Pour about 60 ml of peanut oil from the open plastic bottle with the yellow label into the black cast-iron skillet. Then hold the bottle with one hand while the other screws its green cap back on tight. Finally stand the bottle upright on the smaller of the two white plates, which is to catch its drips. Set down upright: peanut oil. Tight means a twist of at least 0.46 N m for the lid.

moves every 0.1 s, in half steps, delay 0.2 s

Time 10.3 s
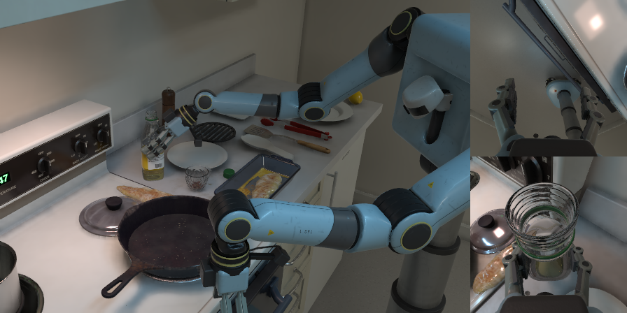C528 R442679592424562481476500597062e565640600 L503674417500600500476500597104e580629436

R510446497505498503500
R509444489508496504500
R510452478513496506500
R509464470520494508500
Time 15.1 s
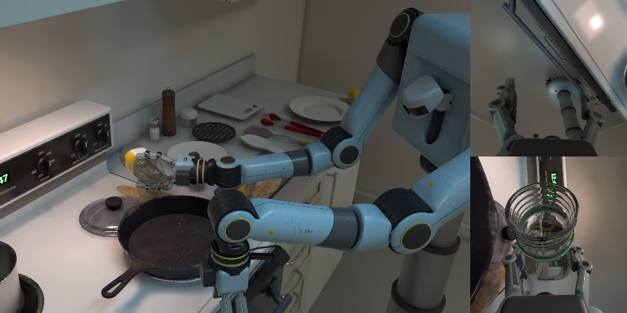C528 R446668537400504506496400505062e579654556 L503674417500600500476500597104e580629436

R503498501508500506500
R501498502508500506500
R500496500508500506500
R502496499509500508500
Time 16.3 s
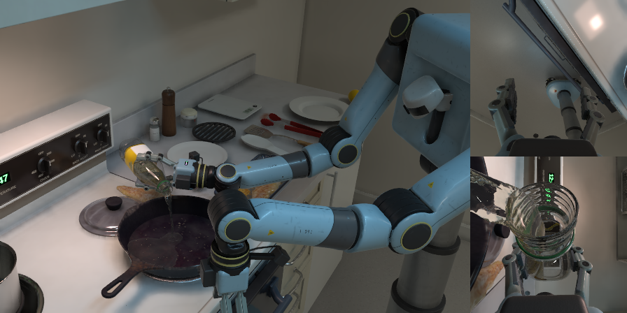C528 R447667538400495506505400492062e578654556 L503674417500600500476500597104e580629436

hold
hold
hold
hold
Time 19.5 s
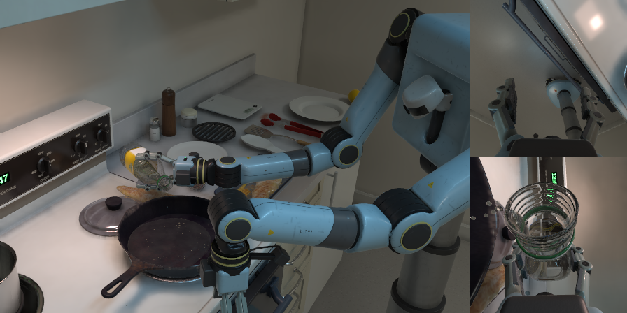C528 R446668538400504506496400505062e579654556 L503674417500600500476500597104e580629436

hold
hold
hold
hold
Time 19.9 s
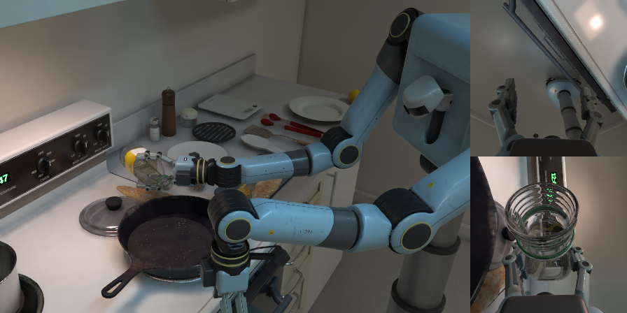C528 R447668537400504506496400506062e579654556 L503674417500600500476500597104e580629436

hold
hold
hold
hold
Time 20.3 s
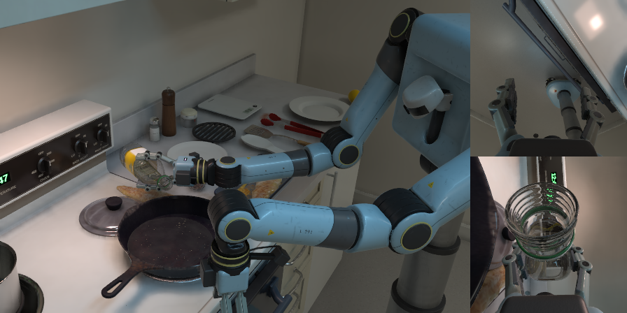C528 R447668537400504506496400506062e579654556 L503674417500600500476500597104e580629436

hold
hold
hold
hold
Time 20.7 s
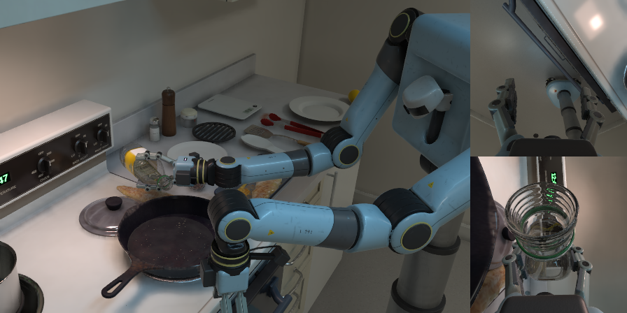C528 R447668537400504506496400506062e579654556 L503674417500600500476500597104e580629436

hold
R501498502497500499500 L499498503499502504500
R501496502494500496500 L498498507499504509500
R503494501486500490500 L494500514499510515500
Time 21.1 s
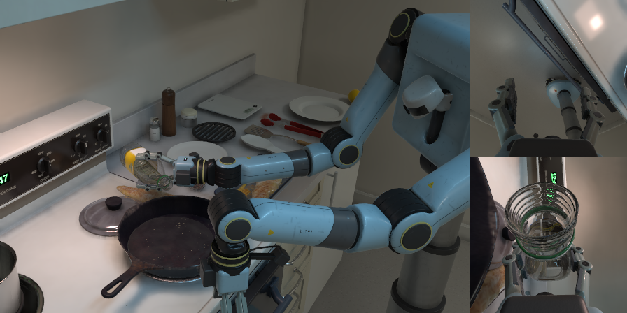C528 R446668538400505506496400507062e579654556 L503674417499600500476499597104e580629436

R502492499481500485500 L489498518496514520500
R504490492476500483500 L488498523496516527500
R505486484473496481500 L485498526495518531500
R509484470472492479500 L485498526496520533500
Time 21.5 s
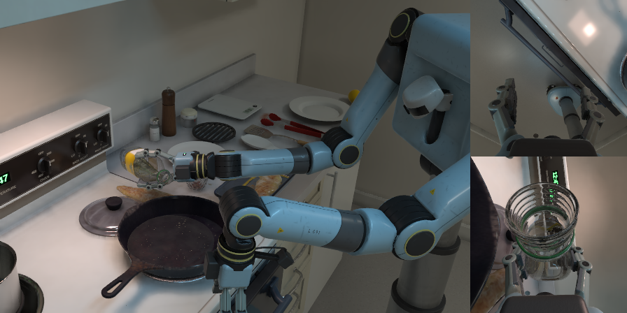C528 R447667538401513505488402518062e579655556 L501673420487599499484499599104e583634438

R512482458473488481500 L484498528496520533500
R514480445473486481500 L486498528496520533500
R516480438473484481500 L486498528496518533500
R519480435473482481500 L484496528496518533500
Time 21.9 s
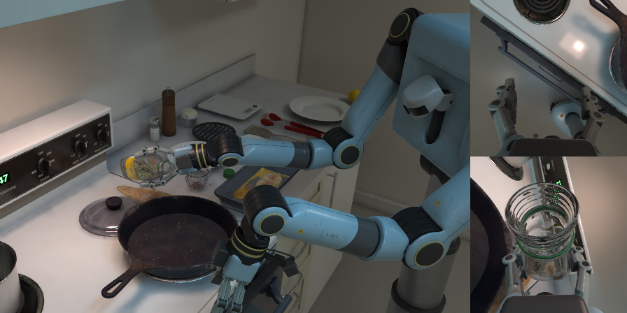C528 R449663529405529493470413538062e579654555 L498673427461592500501500600104e594645444

R520484437471482482500 L484496528493520532500
R520488437471482482500 L486496528494520533500
R520488437473482481500 L486496528496520533500
R519488435473482481500 L486496528496520533500
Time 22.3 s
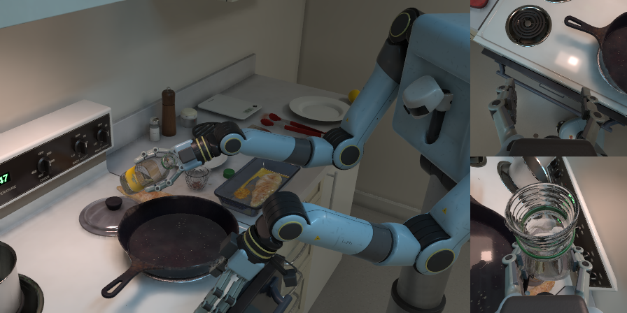C528 R453660515412539474453427550062e578653552 L494672433440580504515506599104e602651448

R519490435473482481500 L486496530496520533500
R520492437473484481500 L486496530496518533500
R518492439473484481500 L486496530496518533500
R520494439473482481500 L488496529496520533500
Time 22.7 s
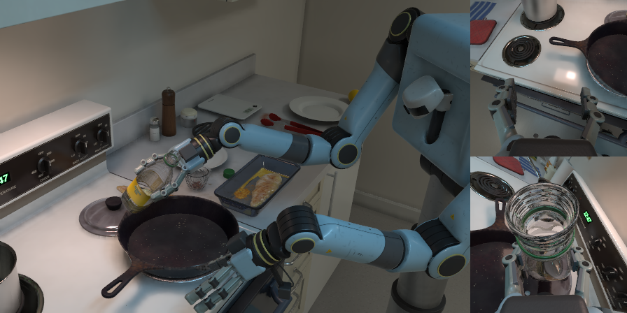C528 R457657501422543455438446556062e575651549 L491672439424564511526514595104e609656451

R520494437471482482500 L488496529496520533500
R520496437473484481500 L488496529496520533500
R520498439472484479500 L488496529498522532500
R520498439472484479500 L488496529498522532500
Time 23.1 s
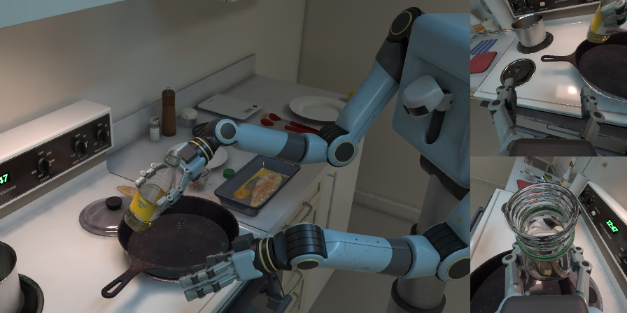C528 R460656489433541439426464557062e573649547 L488671445414547520534524591104e613658451

R520500439473482481500 L486496530495520531500
R520502439473482481500 L478498530496516527500
R519504441473484481500 L467500529499512521500
R517504448476486483500 L452506528499508515500
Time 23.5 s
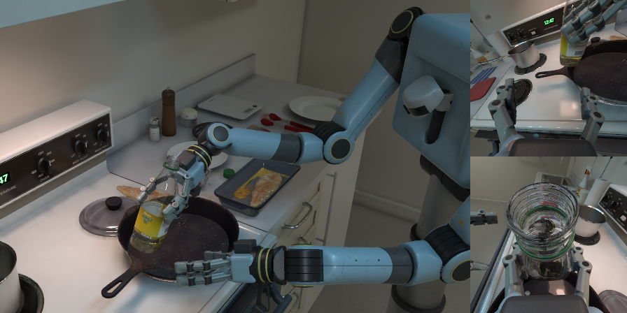C528 R464656476447535423415486551062e569646545 L485670451409527532540535584104e615658451

R514506458480488483500 L442510529499506509500
R511506469486492488500 L438510528
R507504481491496492500 L441512525
R505502490 L452510520
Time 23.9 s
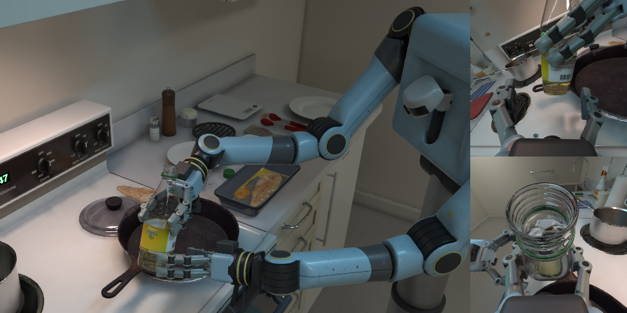C528 R467657464460526412410506543062e565641542 L472672458409518537541540582104e602652451

L463506516499500498497
R503500501500498500500 L475504512
L485502507
L494500502500500500500
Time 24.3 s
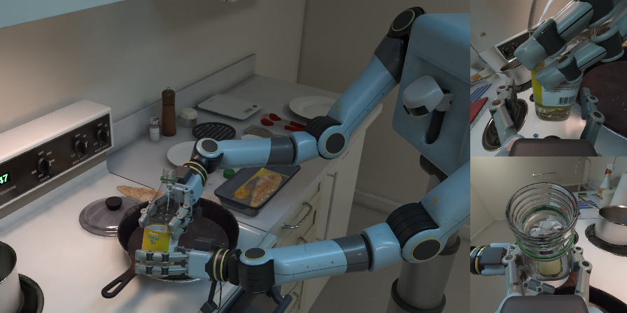C528 R468657463461526412410508542062e564640542 L464673461409518537541540582101e594646451

hold
hold
hold
hold
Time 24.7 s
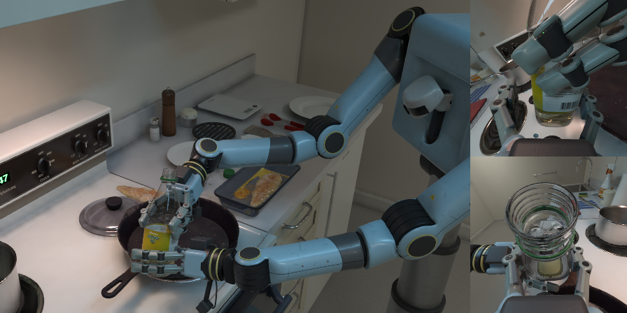C528 R468657463462526411409508541062e564640542 L463674462409518537541540582101e592644451

L501502508500500500489
L500504515500500500481
L500504515
L499502511
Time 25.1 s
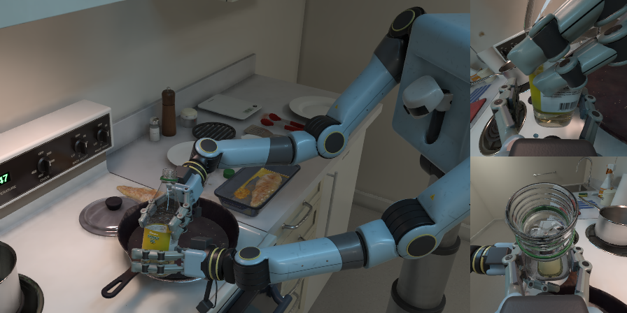C528 R468657463462526411409508541062e564640542 L463674463409518537541540582089e592644452

L500500506
hold
L503498501500500500476
hold
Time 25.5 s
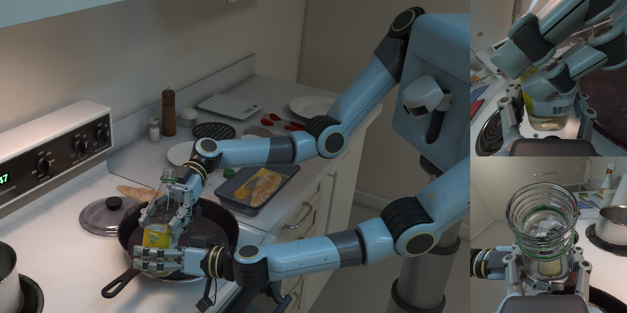C528 R468657463462526411409508541062e564640542 L463675465409518537541540582082e591644453

hold
L500500500
hold
hold
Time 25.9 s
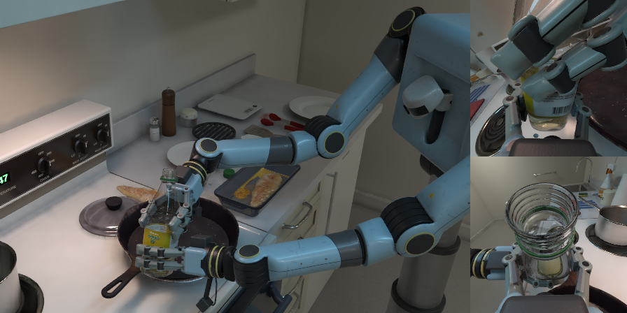C528 R468658463462526411409508542062e564640542 L463675465409518537541540582061e591644453

L502498499500500500493
L502498499500500500504
hold
L501500502
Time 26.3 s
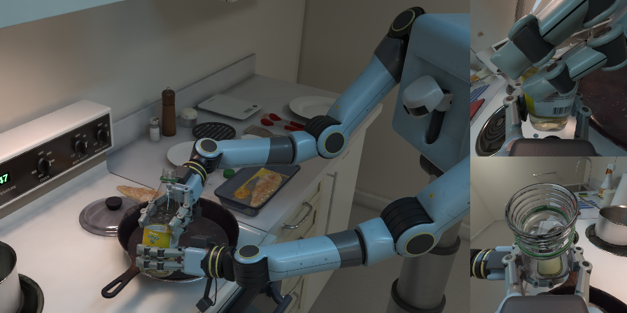C528 R468657463461525411409508542062e564640542 L463675465409518537541540582060e592644453

hold
hold
hold
hold
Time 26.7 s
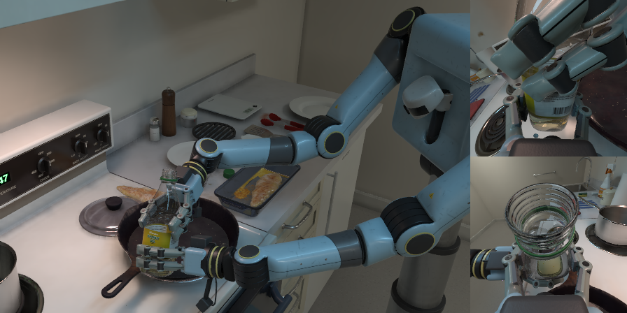C528 R468658463461526411409508542063e564640542 L463675465409518537541540582061e591644453

R502498499500500500522
hold
hold
hold
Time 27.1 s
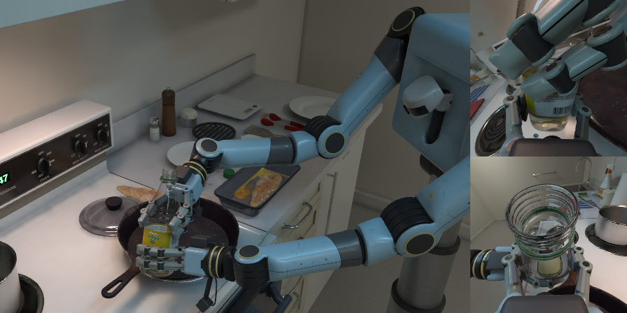C528 R468657463461526411410508542074e564640542 L463675465409518537541540582060e591644453

hold
hold
hold
R505496509
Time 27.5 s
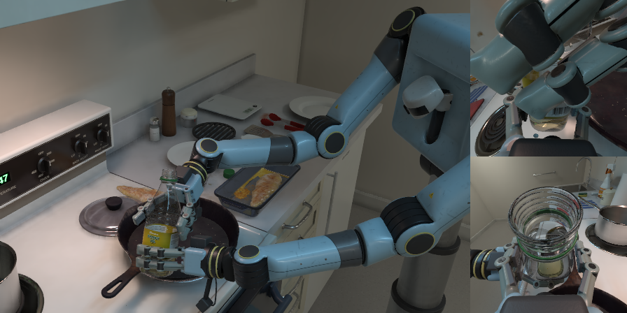C528 R468657463461526411409508542088e564640542 L463675465409518537541540582060e591644453

R511494520
R516490537
R523486551
R528486567503496501500 L502498499500500500504
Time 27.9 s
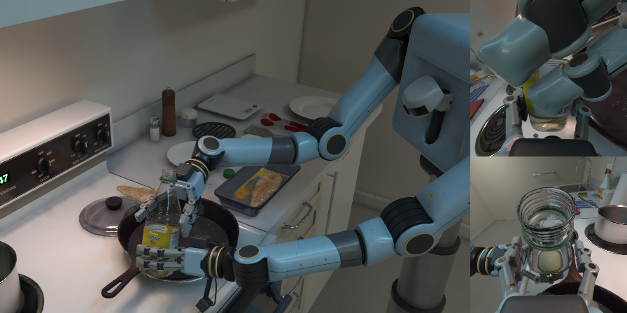C528 R470656467461526411410508542088e567643544 L463675465409518537541540582060e591644453

R530490574507492502500
R528498579512488505500
R526508580517484507503
R524514581523478507500
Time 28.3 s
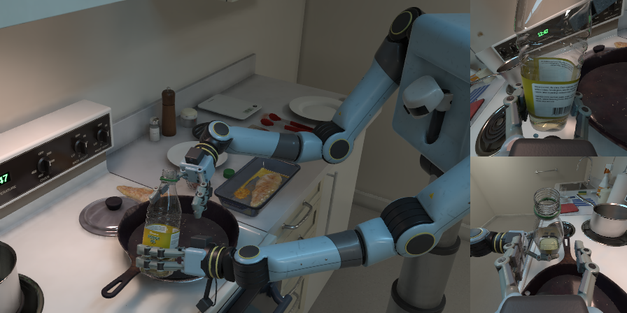C528 R476655483465530411408504538088e571650554 L463675465409518537541540582060e591644453

R522520581526476508500
R519520580528474508500
R521522579528474508500
R522520581528474508500
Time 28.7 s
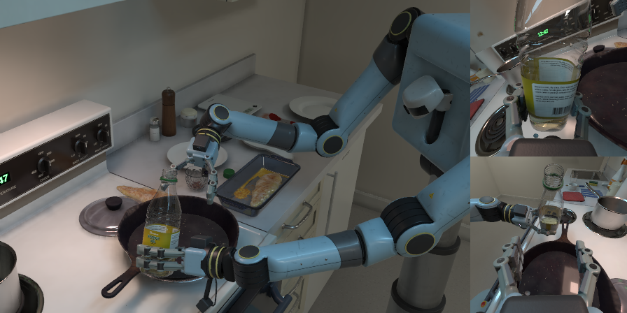C528 R481659500477545413403493522091e569650567 L463675465409518537541540582060e591644453

R522522581528476508489
R522520581528476508500
R523520583528474508480
R521520584528474508500
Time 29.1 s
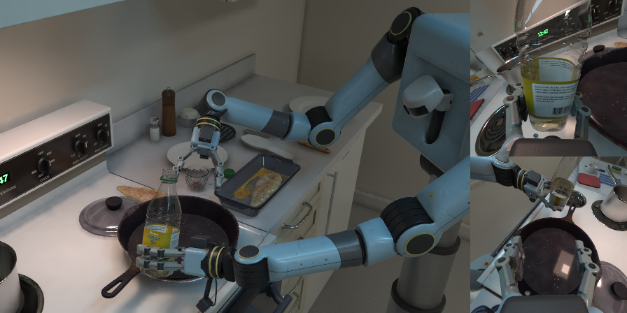C528 R485663517489561421401484502080e567648577 L463675465409518537541540582060e591644453

R520522582530474507487
R520522582530476507500
R523520583528476508500
R523520583528474508500
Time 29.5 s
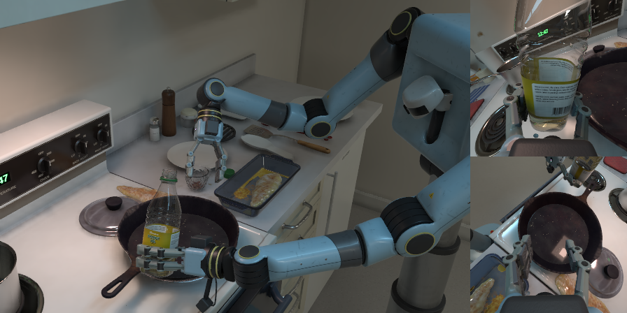C528 R489668532497574432403481483061e566646584 L463675465409518537541540582060e591644453

R521520584528474508500
R519520584528476508500
R521520584530476507500
R521520584530474507500
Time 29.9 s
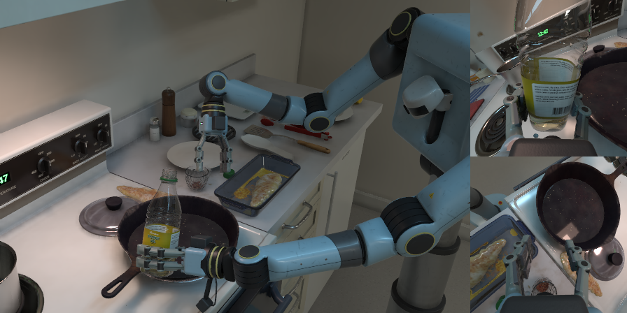C528 R494672550503586449410480462061e567645592 L463675465409518537541540582060e591644453

R520520582528474508500
R519520584528476508500
R521520584530476507500
R521518584530476509500
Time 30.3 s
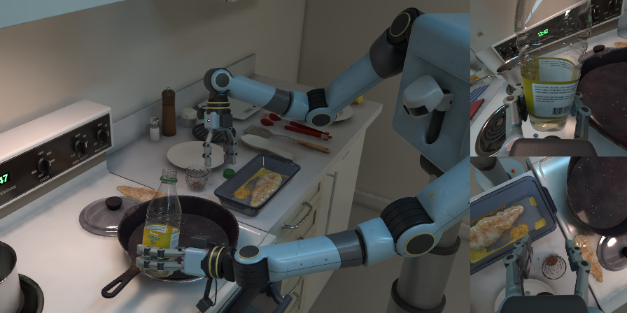C528 R498677568505595468419485443061e569644599 L463675465409518537541540582060e591644453

R520520582528476508500
R519522578525478507500
R517526572521482506500
R513526561516488505500
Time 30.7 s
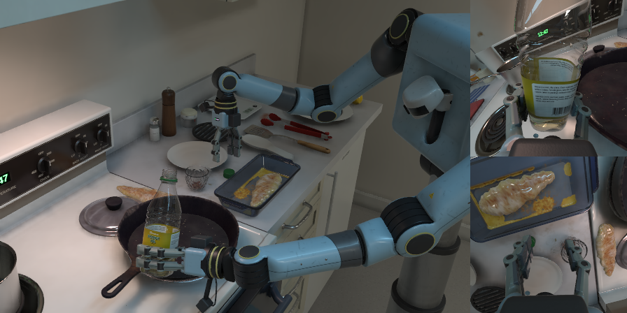C528 R503682588502600492433495426061e576644609 L463675465409518537541540582060e591644453

R511524549509492503500
R508518531504496501500
R506514517
hold
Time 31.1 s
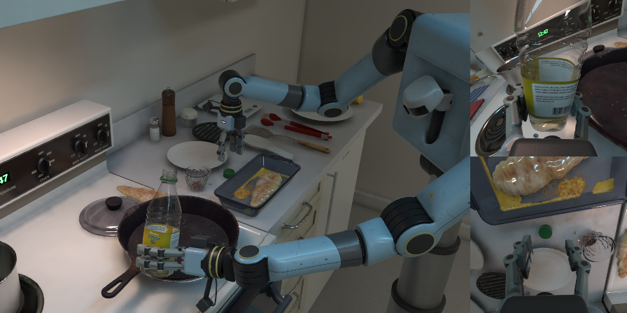C528 R505687598500600500439500421061e581643615 L463675465409518537541540582060e591644453

R503500501
hold
hold
R500510500
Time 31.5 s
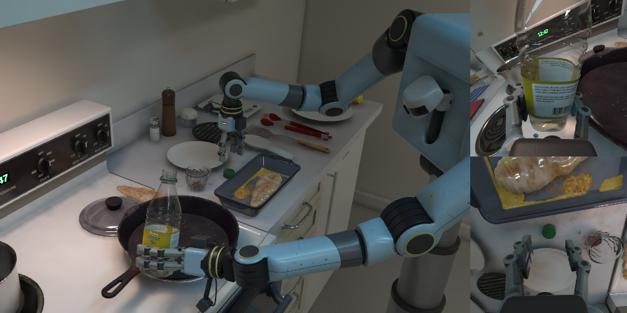C528 R505688599500600500438500421061e582643615 L463675465409518537541540582060e591644453

R500524500500500500497
R500538500
R500548500
R500548500
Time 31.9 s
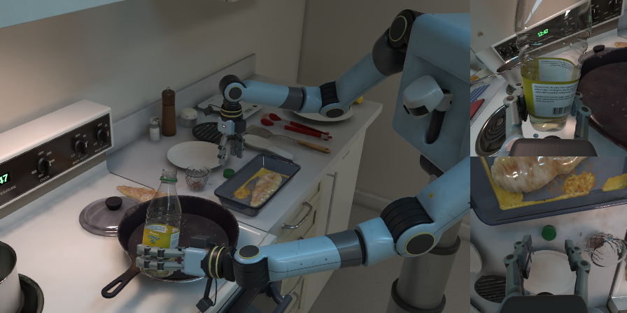C528 R505692599501600500439500421058e582643614 L463675465409518537541540582060e591644453

R500540500
R500528500501500502500
R502518499
hold
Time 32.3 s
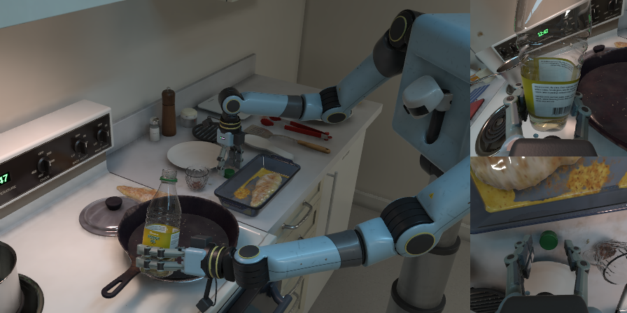C528 R505701599501600500438500421058e583646611 L463675465409518537541540582060e591644453

hold
hold
R500498500500500500464
hold
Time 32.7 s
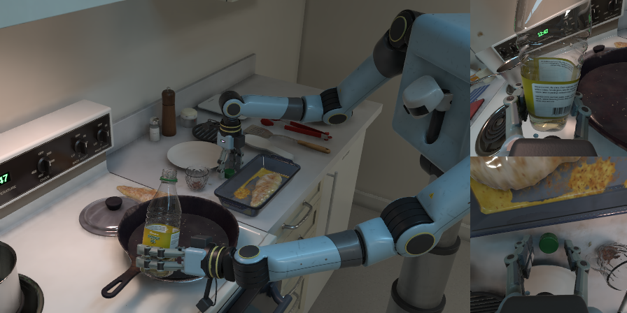C528 R505703599500600500439500421058e584647610 L463675465409518537541540582060e591644453

hold
R502500499
hold
hold
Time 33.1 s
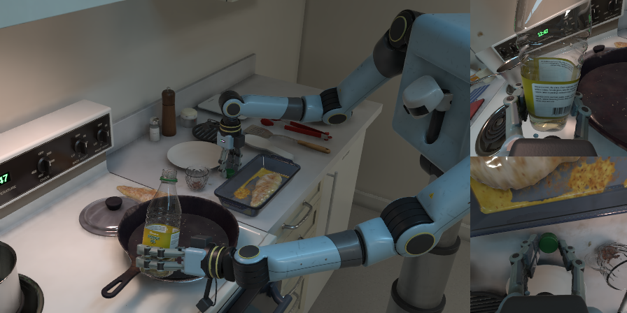C528 R505703599500600500439500421036e583647610 L463675465409518537541540582060e591644453

hold
hold
R500490500
R499478498
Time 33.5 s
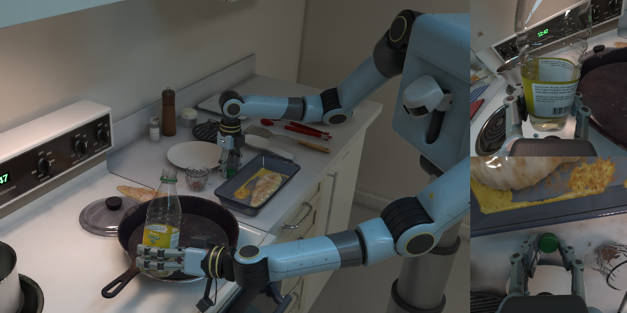C528 R505703599500600500439500421035e583647610 L463675465409518537541540582060e591644453

R498458494
R496444489
R489432480498498501500
R482426470496496501500
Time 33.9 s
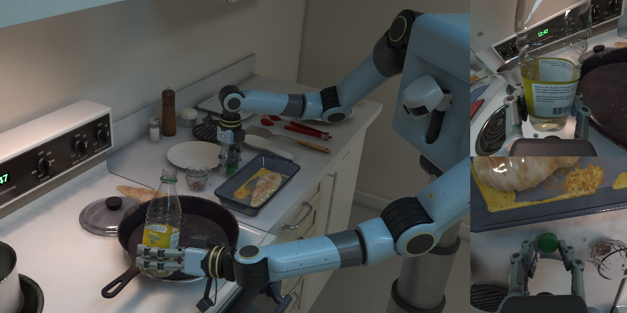C528 R504695598500600500438500421035e582645612 L463675465409518537541540582060e591644453

R468428458492494502500
R455436445491492505500
R448440435489488506500
R445444427488486508500
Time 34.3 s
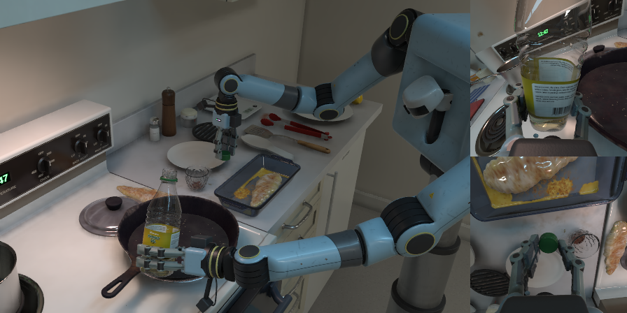C528 R498680589497600495442495419035e574643607 L463675465409518537541540582060e591644453

R446446423488486508500
R448446422488486508500
R449446420489484510500
R453448419490484509500
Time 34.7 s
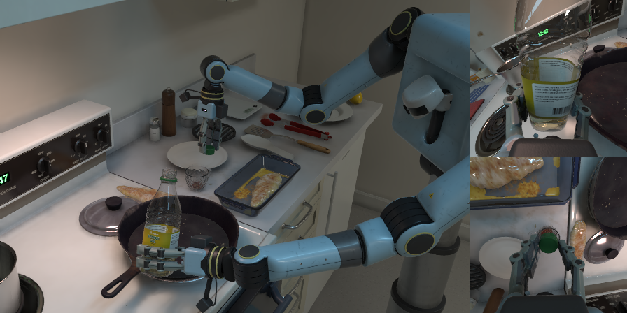C528 R487670575494599487450486415035e565641597 L463675465409518537541540582060e591644453

R457448417490482509500
R458446415490482509500
R462448414492482509500
R466448412493480511500
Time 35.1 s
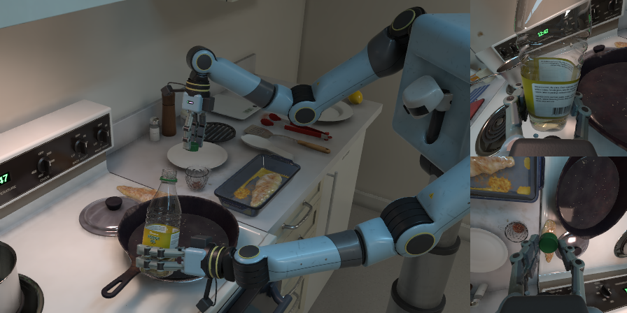C528 R475657555490597478464476410035e552634580 L463675465409518537541540582060e591644453

R469448411493480511500
R473448410495480510500
R477448409495478510500
R481446407495476512500
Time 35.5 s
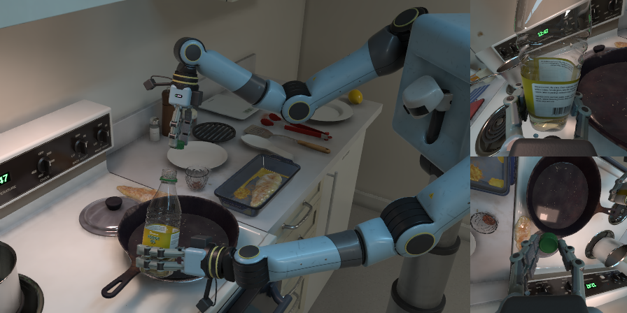C528 R469647539487595472478470407035e547628569 L463675465409518537541540582060e591644453

R485446408495476512500
R491448408497476511500
R496448409497476511500
R500448410500476513500
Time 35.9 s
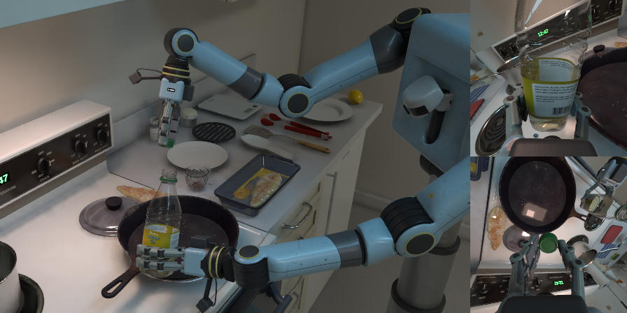C528 R465636519486593467498467406035e542619556 L463675465409518537541540582060e591644453

R510456413499478511500
R517464417498480507500
R525476427497484503500
R529484434497486499500
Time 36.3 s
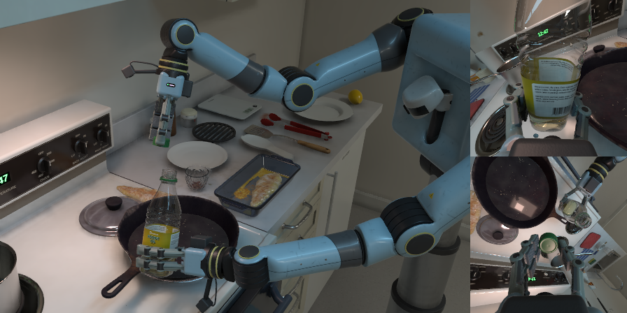C528 R465627499484592464516467407035e541610543 L463675465409518537541540582060e591644453

R530492444497488497500
R527492453497490497500
R521496468
R515496481499496498500
